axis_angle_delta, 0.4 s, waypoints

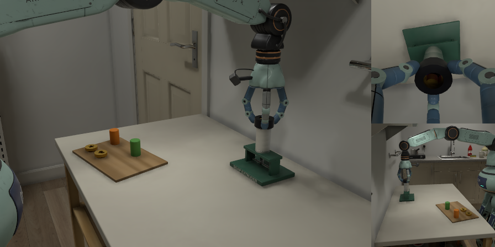R 700 -13 148, 0 -1 -100, 66 75 0, 43, tips 0 -29 146, 26 15 146, -25 15 146. Base. Camera 64 -688 454, 48 81 -33, 86 -51 -1

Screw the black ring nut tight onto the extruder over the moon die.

position: 0.0 0.1 0.0; rotation: 0.00 0.00 -1.00 51.3; gripper: 2.8; thumb: 0.0 2.3 -1.0; index: -2.9 -1.7 -1.6; middle: 2.8 -1.7 -1.6
base: 0.0 0.0 0.0
